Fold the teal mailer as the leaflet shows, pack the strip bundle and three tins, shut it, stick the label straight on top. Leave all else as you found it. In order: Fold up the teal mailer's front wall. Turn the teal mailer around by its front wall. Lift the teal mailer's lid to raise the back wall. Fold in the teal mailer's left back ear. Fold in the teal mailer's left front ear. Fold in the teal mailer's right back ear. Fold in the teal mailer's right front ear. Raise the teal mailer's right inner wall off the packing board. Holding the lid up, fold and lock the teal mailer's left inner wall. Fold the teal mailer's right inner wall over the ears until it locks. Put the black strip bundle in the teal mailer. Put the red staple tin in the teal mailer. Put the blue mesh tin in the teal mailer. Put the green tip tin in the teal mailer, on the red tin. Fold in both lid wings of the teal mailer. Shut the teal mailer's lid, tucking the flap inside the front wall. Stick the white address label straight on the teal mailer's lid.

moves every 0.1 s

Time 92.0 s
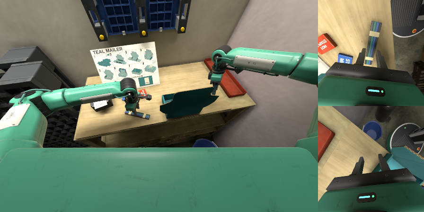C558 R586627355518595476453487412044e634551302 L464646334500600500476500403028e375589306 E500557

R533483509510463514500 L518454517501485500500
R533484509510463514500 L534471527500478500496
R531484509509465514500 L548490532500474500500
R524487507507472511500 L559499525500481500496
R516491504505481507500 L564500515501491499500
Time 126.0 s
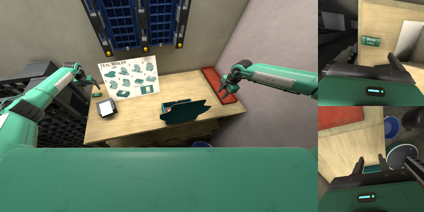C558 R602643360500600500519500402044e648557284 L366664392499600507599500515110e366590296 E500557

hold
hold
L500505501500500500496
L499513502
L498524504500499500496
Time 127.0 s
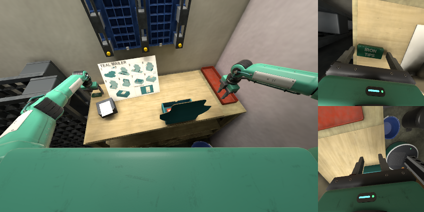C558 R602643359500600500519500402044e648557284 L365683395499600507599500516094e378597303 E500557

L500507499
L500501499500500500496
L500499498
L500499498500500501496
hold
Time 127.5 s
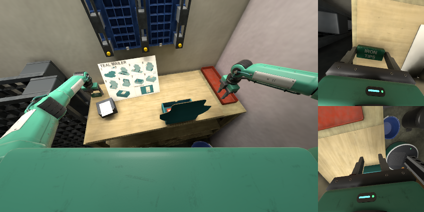C558 R602643360500600500519500402044e648557284 L365685395498600506599501516086e380598304 E500557

L500498499501500500496
hold
L500499498500500500496
hold
L500499498500500500496
hold
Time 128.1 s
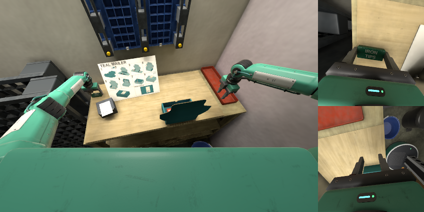C558 R602643360500600500519500402044e648557284 L365685395498600507599500516081e379598304 E500557

L500498498
L500492498
L501483498
L501468497
L502456494
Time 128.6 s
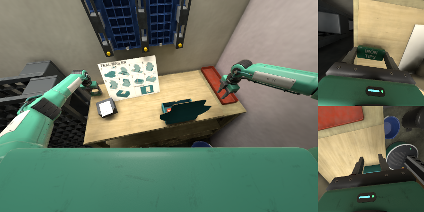C558 R602643359500600500519500402044e648557283 L365678395498600507599501516080e375596301 E500557

L507449486500502500500
L515451475500504500500
L525466460499506499500
L534483449499508499500
L541492445499510499500
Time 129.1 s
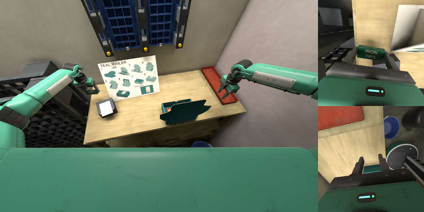C558 R602643360500600500519500402044e648557284 L375659379499600507600501507080e356588284 E500557

L545493448498512499500
L552495456498514500500
L559497465499516500500
L565499477499518500500
L567500489499519499500
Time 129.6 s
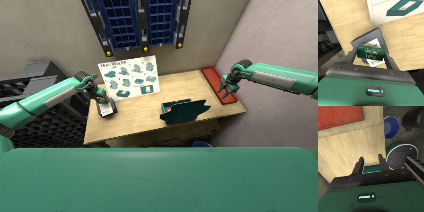C558 R602643360500600500519500402044e648557284 L403657358500600506598501480080e352588277 E500557

L569502498500520499500
L569503503500520500500
L569502504500520500500
L568502504500520499500
L567503504500520499500
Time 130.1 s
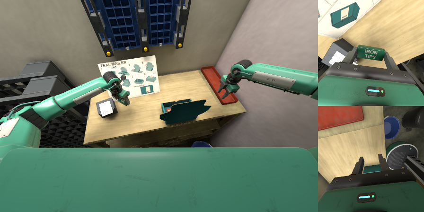C558 R602644360500600500519500402044e647557284 L440659359503600504584500446080e369598294 E500557

L568502504500521500500
L568502504500521500500
L568502504501520499500
L566502502501519499500
L567501498500519500500
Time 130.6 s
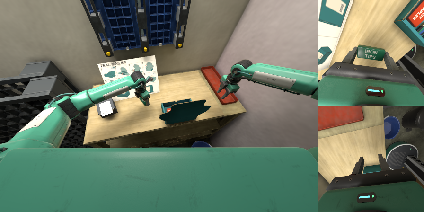C558 R602644360500600500519500402044e647557284 L477661361504600503558500418080e394603311 E500557

L567500493500518500500
L567499489500516499500
L565498486500515499500
L563498483501514500500
L555498483501512500500
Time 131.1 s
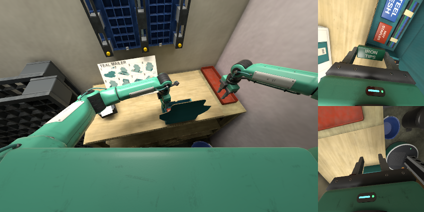C558 R602644359500600500519500402044e647557284 L513661355505600502531500405080e422604320 E500557

L546498485500511500500
L531498490500508499500
L518499493500504499500
L507499496
hold
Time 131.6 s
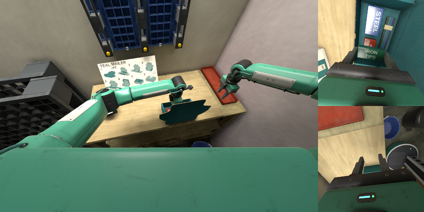C558 R602644360500600500519500402044e647557284 L528661350505600501519500402080e436603321 E500557

hold
hold
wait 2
L498498499
hold
L498498499
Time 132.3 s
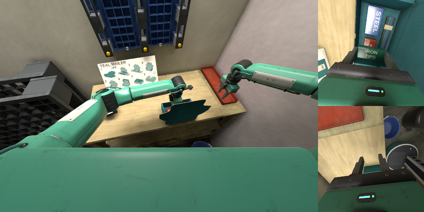C558 R602644360500600500519500402044e647557284 L528661350505600501519500402080e436603321 E500557

hold
hold
L498504498500501500500
L498511497
L497521496
L497528495
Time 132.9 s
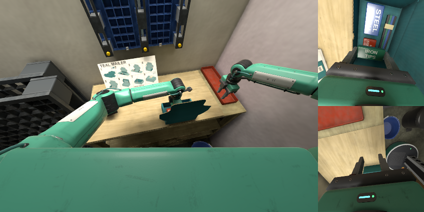C558 R602644360500600500519500402044e647557284 L527666350505600501518500402080e435605320 E500557

L497528496
L498524497
L498517498
L499513498500500500511
L499506499
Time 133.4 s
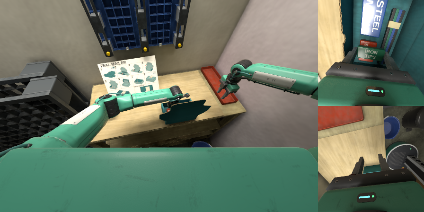C558 R602644360500600500519500402044e647557284 L527678349505600501518500402082e436610317 E500557

hold
L499499499
R498498499 L499498499
R494496497 L499492499
R487493494500499500500 L499484499
R475489489500497500500 L497471499
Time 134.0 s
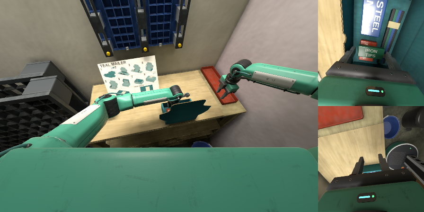C558 R599642359500600500519500402044e647557284 L527676349505600501518500402091e436609318 E500557

R463485484500496500500 L493458498500500500496e492488508
R455481477501496500500 L481449497501501501500
R453480469501497500500 L469447495500501502496
R463485463500498500500 L458449493500501503496
R476491461 L454452488500501503496
